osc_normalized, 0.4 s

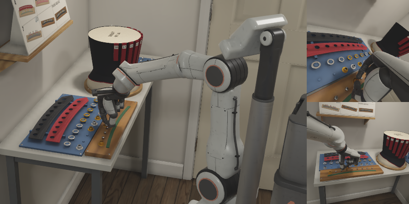R 592 -199 31, 0 0 -100, 78 -63 0, 0, tips 25 52 155, 26 80 157, 9 62 91, -14 58 82, -31 59 74. Base. Camera -259 1199 955, 38 -81 -45, -89 -45 6

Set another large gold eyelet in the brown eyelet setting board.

[-0.014, -0.011, -0.005, 0.008, -0.001, 0.007, 1.00, 0.000, 0.000, 0.000, 0.000, 0.000, 0.000, 0.000, 0.008, -0.004, -0.004, 0.021, -0.014, 0.000, 0.000, 0.000, 0.000, 0.000, 0.000]
